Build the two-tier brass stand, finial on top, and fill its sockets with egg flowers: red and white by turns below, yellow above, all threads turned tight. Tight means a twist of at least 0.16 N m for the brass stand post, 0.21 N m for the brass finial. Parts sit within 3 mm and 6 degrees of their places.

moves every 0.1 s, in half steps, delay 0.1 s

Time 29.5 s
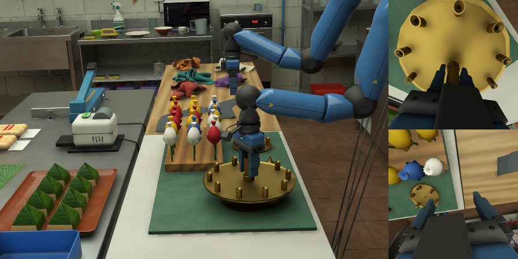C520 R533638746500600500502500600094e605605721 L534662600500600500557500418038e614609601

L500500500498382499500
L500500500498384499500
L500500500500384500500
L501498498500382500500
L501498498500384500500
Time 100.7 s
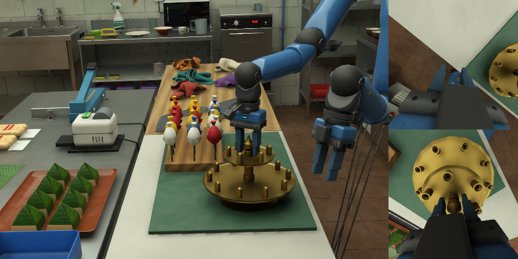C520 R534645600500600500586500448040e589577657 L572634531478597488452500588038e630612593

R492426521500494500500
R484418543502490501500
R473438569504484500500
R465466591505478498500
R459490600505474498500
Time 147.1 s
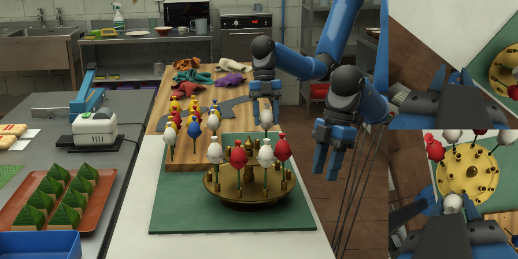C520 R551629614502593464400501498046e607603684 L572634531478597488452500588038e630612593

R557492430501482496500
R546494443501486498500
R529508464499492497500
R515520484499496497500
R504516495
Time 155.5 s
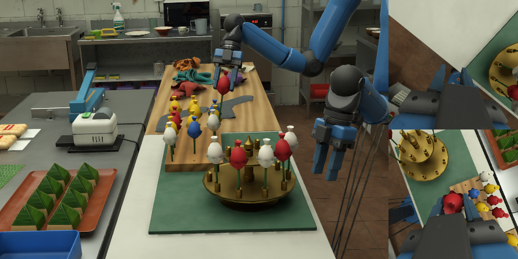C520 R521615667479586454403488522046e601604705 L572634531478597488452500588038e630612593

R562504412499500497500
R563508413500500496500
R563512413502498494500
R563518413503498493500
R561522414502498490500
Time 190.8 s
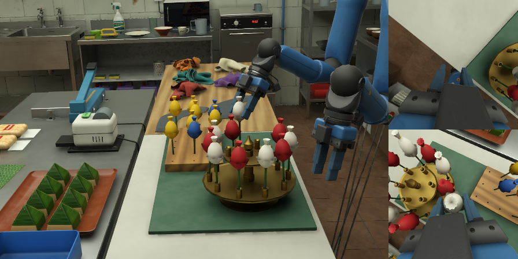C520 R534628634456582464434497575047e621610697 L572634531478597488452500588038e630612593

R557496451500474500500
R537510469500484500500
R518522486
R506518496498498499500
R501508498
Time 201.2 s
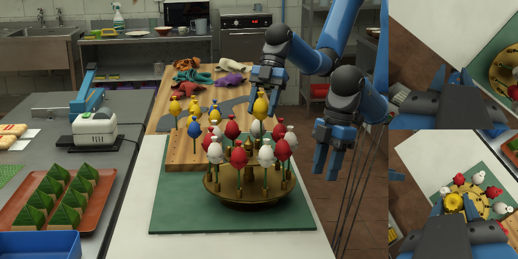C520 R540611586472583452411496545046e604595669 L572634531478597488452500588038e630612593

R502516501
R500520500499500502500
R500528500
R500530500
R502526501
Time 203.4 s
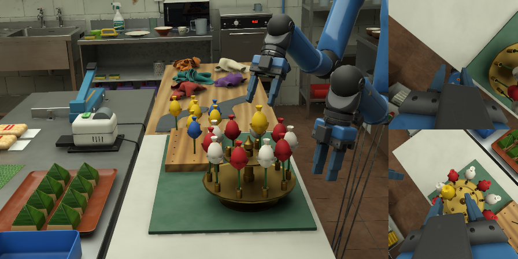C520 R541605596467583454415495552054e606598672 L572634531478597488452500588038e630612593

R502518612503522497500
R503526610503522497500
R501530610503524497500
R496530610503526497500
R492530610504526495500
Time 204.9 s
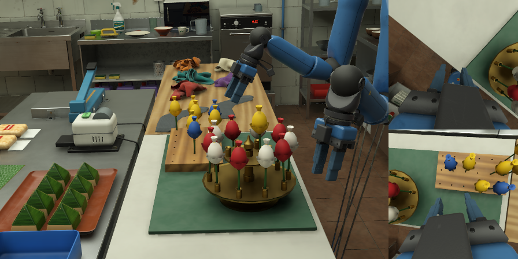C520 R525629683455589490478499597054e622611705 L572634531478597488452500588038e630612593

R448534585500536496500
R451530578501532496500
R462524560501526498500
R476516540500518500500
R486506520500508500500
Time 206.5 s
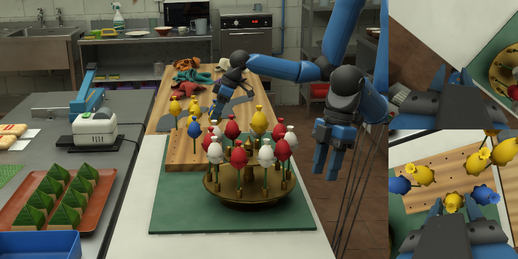C520 R512653705458591504509500600054e616609708 L572634531478597488452500588038e630612593

hold
R503502499
hold
hold
R500500500
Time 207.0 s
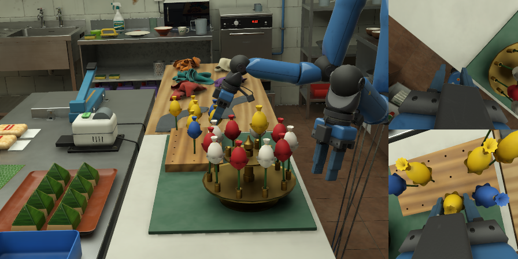C520 R512656705458591504509500600047e616610708 L572634531478597488452500588038e630612593

R500500500500500500494
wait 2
R501476498
R501448496499500502500
R502422488499498504500
R505408476499498504500
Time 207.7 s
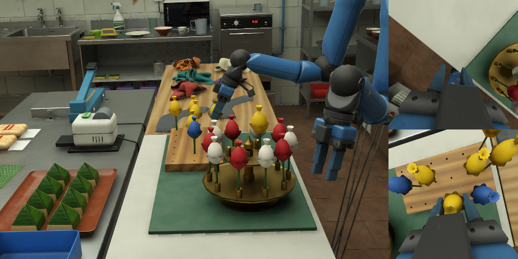C520 R512646704456590504508500600047e616610708 L572634531478597488452500588038e630612593

R505414453499500504500
R504430429499500504500
R502444411499498504500
R500452404497498503500
R500458404497498503500
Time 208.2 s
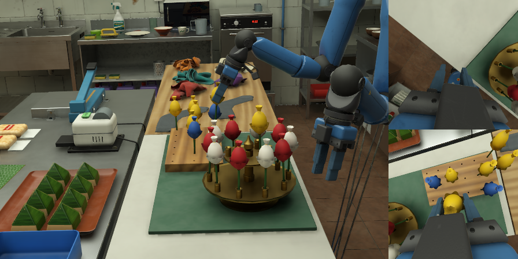C520 R513629687454589502508501600047e613608704 L572634531478597488452500588038e630612593

R502458405497498503500
R503458403497498503500
R503460403
R505462403
R506462401498498499500
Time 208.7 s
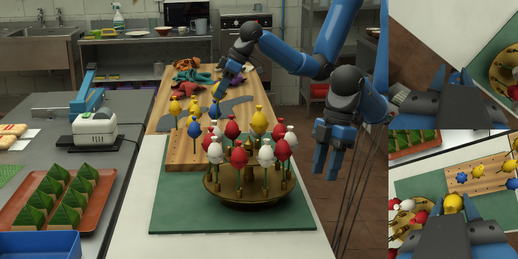C520 R514618660451587500507504600047e606605693 L572634531478597488452500588038e630612593

R504464401499498497500
R506466401500498496500
R506468401500498496500
R506468401500498494500
R506470400501496492500
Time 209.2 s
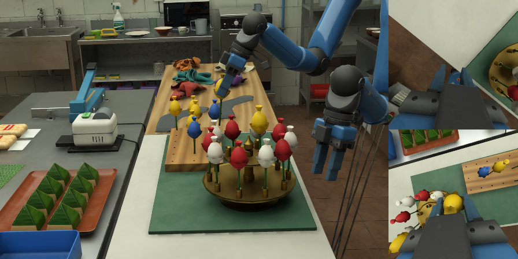C520 R515608633454589499505503600047e598596678 L572634531478597488452500588038e630612593

R508472400502496490500
R508474402502498490500
R508482407502498490500
R506506423
R504530444496498499500
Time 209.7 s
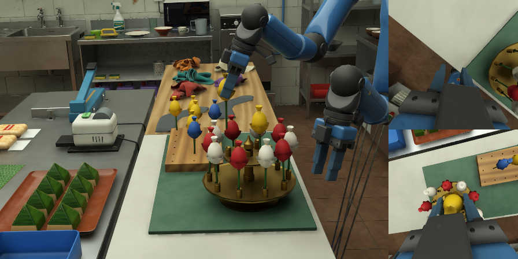C520 R517603606463593501503500600047e591581660 L572634531478597488452500588038e630612593

R503540471
R500538489495498502500
R500524500
R499510502
hold
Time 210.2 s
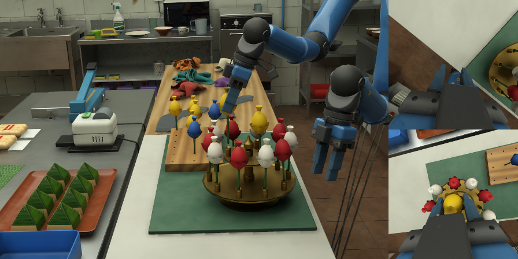C520 R518611600462593498502503600047e592580658 L572634531478597488452500588038e630612593

hold
hold
R499504502
R499508502
R501516503
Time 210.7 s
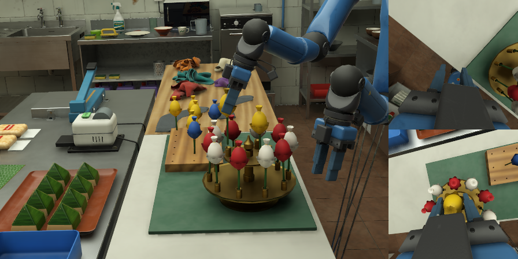C520 R517612600462593498502503600047e592580658 L572634531478597488452500588038e630612593

R502522501
R500528500
R500530500
R500526500
R502518501
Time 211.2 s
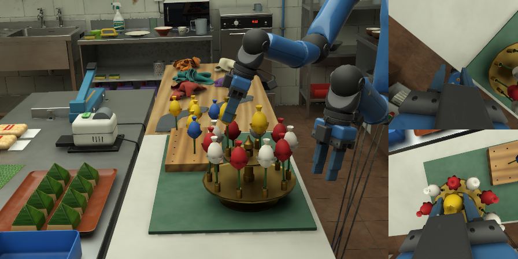C520 R517619600462593498502503600047e592581659 L572634531478597488452500588038e630612593

R502508501
hold
R500500500
hold
R500500500502500501510
R500500500502500501507
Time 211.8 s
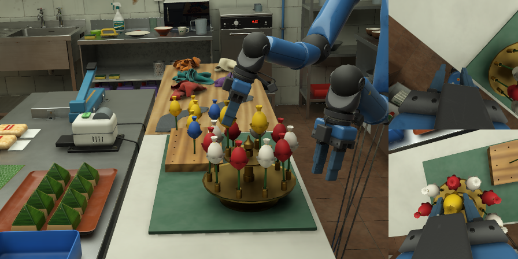C520 R517621600462593498502503600047e593582659 L572634531478597488452500588038e630612593

hold
hold
R500494500
R500472500
R499446502
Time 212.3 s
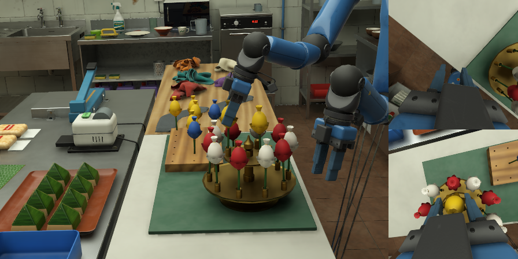C520 R517618600462592499502502600054e593581659 L572634531478597488452500588038e630612593

R498422510498500499500
R497408525498504499500
R491418550498508499500
R484444575501512498500
R481482595502516494500
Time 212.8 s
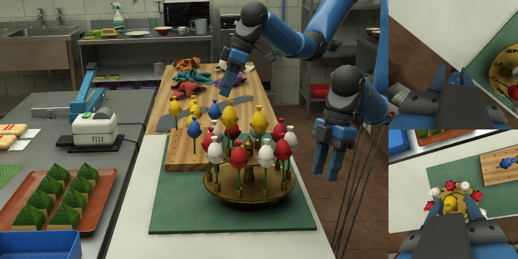C520 R516599608462593498506504600054e590579659 L572634531478597488452500588038e630612593

R479512605500516494500
R480532604500516494500
R483540601502516494500
R484544599502516494500
R482544598500518494500
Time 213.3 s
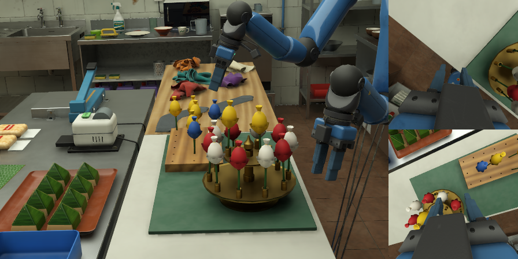C520 R511605636467594504521503598054e587586672 L572634531478597488452500588038e630612593

R482542598500518494500
R481540600500516496500
R481538600500516496500
R483538601500516496500
R484538599500516496500
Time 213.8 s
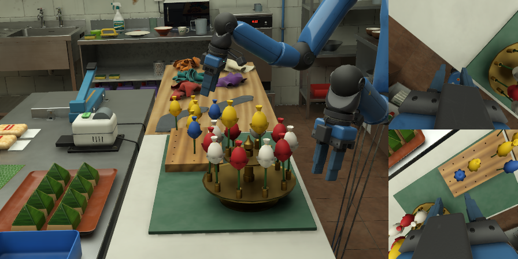C520 R505616663474596508537502593054e588593686 L572634531478597488452500588038e630612593

R484538599500516496500
R481536600500516496500
R481536600498516495500
R481536600498516495500
R483534601500516496500
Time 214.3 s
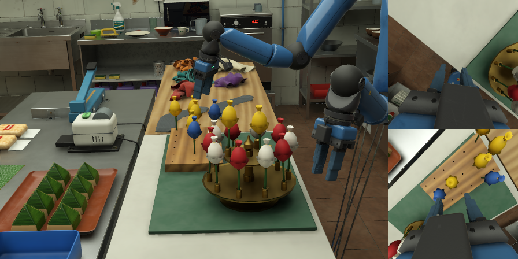C520 R500627691480597510550501586054e587595698 L572634531478597488452500588038e630612593

R483532601500516496500
R482532598500516496500
R483528590499516497500
R485524578499514497500
R490518554499508497500
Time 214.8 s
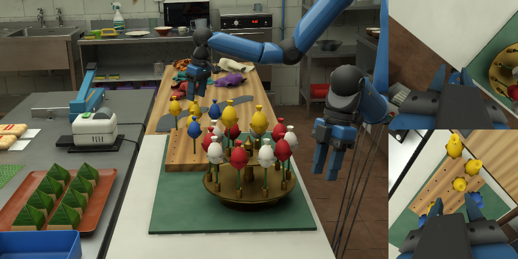C520 R495636717486598512563500578054e583593709 L572634531478597488452500588038e630612593

R493510534498506499500
R498504516
hold
hold
R501498498
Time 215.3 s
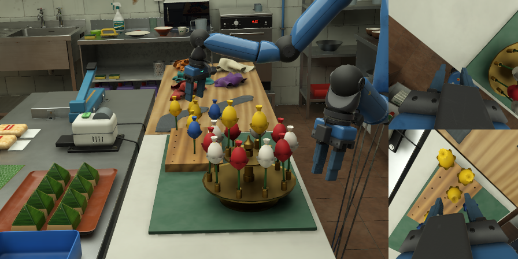C520 R494638724487599511566500575054e581591713 L572634531478597488452500588038e630612593

hold
hold
R500522500
R502544501
R503560499
R501562498
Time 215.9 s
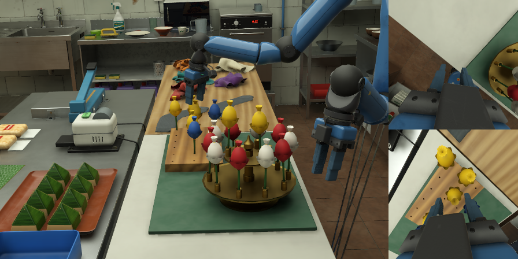C520 R494643723487599511566500575054e581592712 L572634531478597488452500588038e630612593

R500554500
R500540500502500501489
R500524500
hold
R500500500
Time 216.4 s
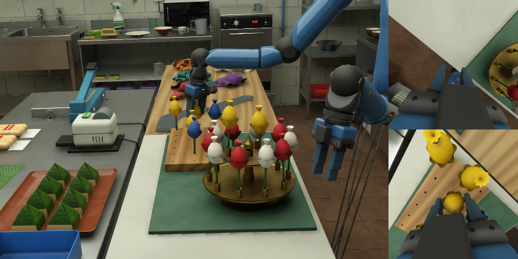C520 R494656723487598512566499575053e581592712 L572634531478597488452500588038e630612593

hold
hold
R500500500500500500494
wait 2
R502472501499500502500
R502442501499500504500
R503416499500498504500
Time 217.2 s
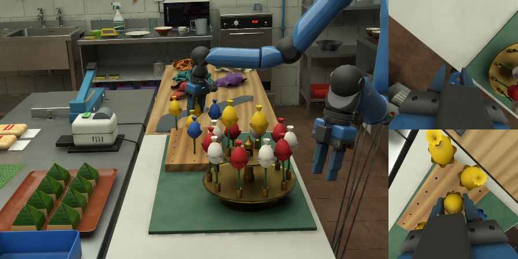C520 R494652723486598512566501575046e582592712 L572634531478597488452500588038e630612593

R503400493500498504500
R502394477500500504500
R501396464500500504500
R497406447500500504500
R493418429499498504500
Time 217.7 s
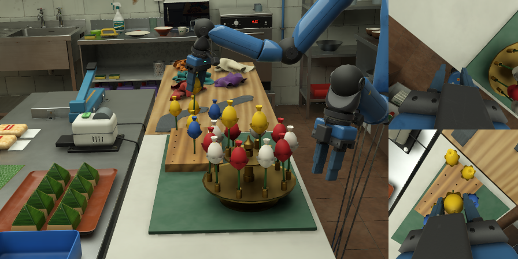C520 R495625718481597512565504576046e582593710 L572634531478597488452500588038e630612593

R492432414499498504500
R492446405499498504500
R492458398499498504500
R491468396
R490474393499498504500
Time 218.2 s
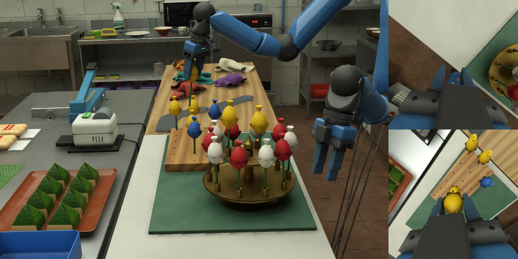C520 R492609689477597511563507577046e576586697 L572634531478597488452500588038e630612593

R490476393
R491476394497498503500
R491474394497498503500
R496474393499496502500
R500472393499496502500
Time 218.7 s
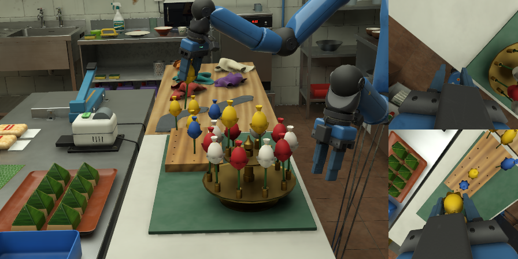C520 R490602660475596509562509578046e573577682 L572634531478597488452500588038e630612593

R507470393497494501500
R515468394498492499500
R524468398498492499500
R532468401498490499500
R539466404501488498500
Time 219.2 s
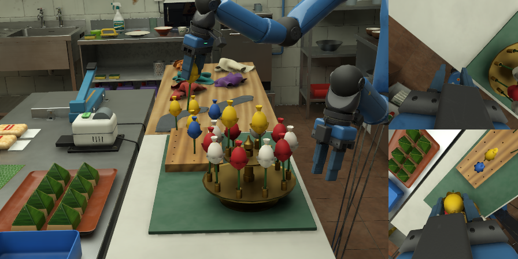C520 R494595634474596507557510582046e572569670 L572634531478597488452500588038e630612593

R545464406501488496500
R552464409500486494500
R559464413500484494500
R564468417502484494500
R568474419503484493500
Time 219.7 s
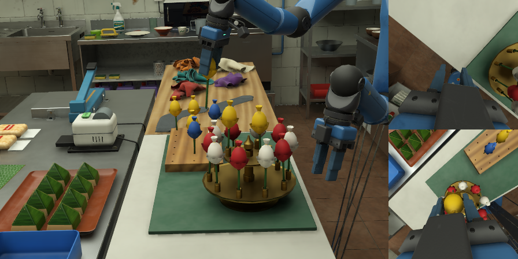C520 R508585608478597505546506589046e576559656 L572634531478597488452500588038e630612593

R569492421503484493500
R567516425505484491500
R553554441505486491500
R535582460505492493500
R518596481504496495500
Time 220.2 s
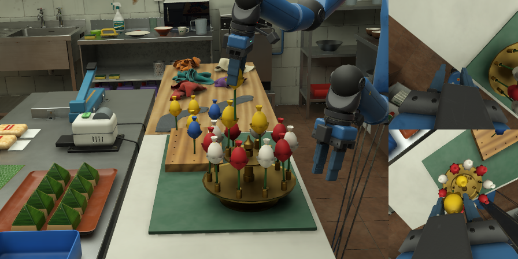C520 R524591589484599507533499594046e583553645 L572634531478597488452500588038e630612593

R506592496501498496500
R501574503501500498500
R499550502
R500524500500500500500
R502508501
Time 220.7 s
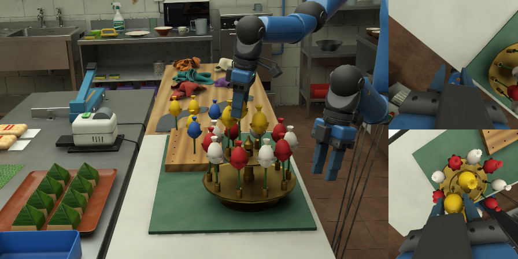C520 R526611588487599509532496595046e585554644 L572634531478597488452500588038e630612593

hold
hold
hold
R499504502501500503500
R499510502
R500516500
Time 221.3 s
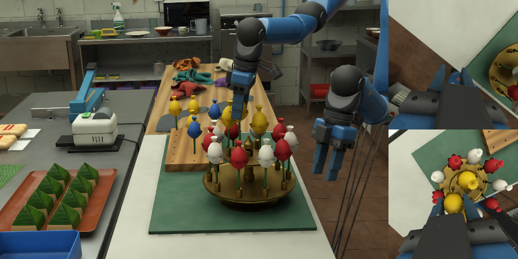C520 R526612588486599509532496595046e585555644 L572634531478597488452500588038e630612593

R500520500
R502526501
R502530501499500502500
R500526500
R500518500
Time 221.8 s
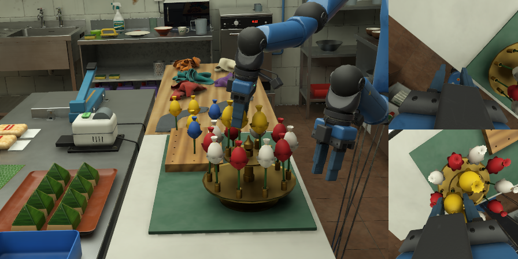C520 R526619588485598509532496595046e585555644 L572634531478597488452500588038e630612593

R500508500
hold
hold
R500502500501500498510
R500502500501500498508
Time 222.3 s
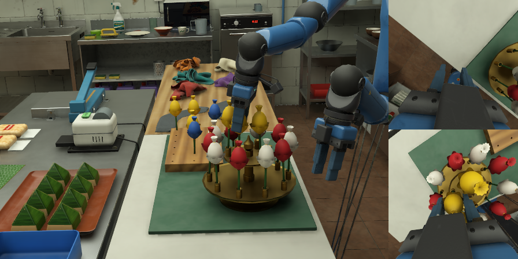C520 R526621588485598509532496595046e585555644 L572634531478597488452500588038e630612593

R499502502500500500500
hold
hold
hold
R502484501
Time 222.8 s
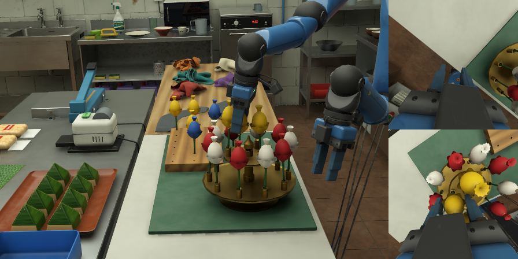C520 R526621588485598509532496595054e585554644 L572634531478597488452500588038e630612593

R502460501
R497434507
R490412520500498500500
R482410540499498502500
R475426565501496503500
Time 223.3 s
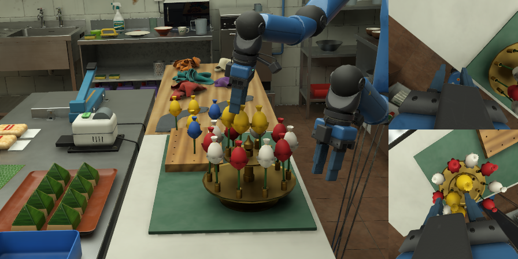C520 R524605591484598509531497595054e585557645 L572634531478597488452500588038e630612593

R465454585502496501500
R459484596502496501500
R458508599501494503500
R458524598501494503500
R460532598501494503500
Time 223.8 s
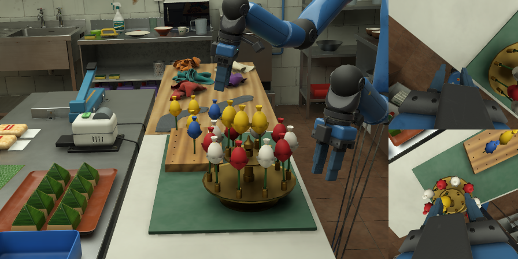C520 R514599615481598508527497596054e581569657 L572634531478597488452500588038e630612593

R461534596501494503500
R462534595501494503500
R462532595501494503500
R463532597503494503500
R463532597502494505500
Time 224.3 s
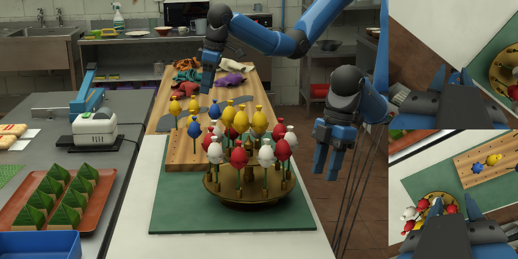C520 R503608641479597507521497598054e580580673 L572634531478597488452500588038e630612593

R463530597500494504500
R465530598500492504500
R467528597500490504500
R469528597500490504500
R468528599500492506500
